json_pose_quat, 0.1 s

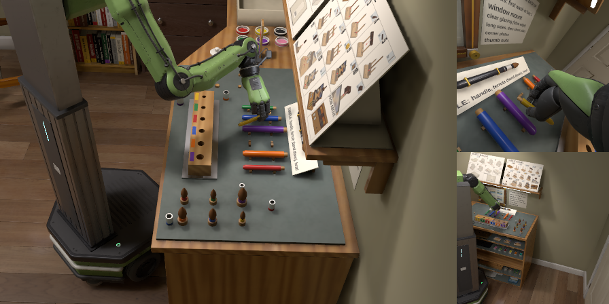R 362 -495 915, 3 -7 -100, -41 -91 5, 7, tips 15 35 124, 24 57 125, 7 57 125, -10 42 56. Base. Camera -595 -1321 1972, 50 51 -70, 74 -68 4
{"arm": {"position": [0.362, -0.495, 0.915], "rotation": [0.032, 0.977, -0.211, 0.024], "gripper": 0.007, "thumb": [0.015, 0.035, 0.124], "index": [0.024, 0.057, 0.125], "middle": [0.007, 0.057, 0.125], "ring": [-0.010, 0.042, 0.056]}, "base": [0.000, 0.000, 0.000]}

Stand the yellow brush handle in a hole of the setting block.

{"arm": {"position": [0.369, -0.472, 0.918], "rotation": [0.019, 0.985, -0.149, 0.080], "gripper": 0.000, "thumb": [0.017, 0.051, 0.118], "index": [0.022, 0.049, 0.122], "middle": [0.006, 0.050, 0.122]}, "base": [0.000, 0.000, 0.001]}
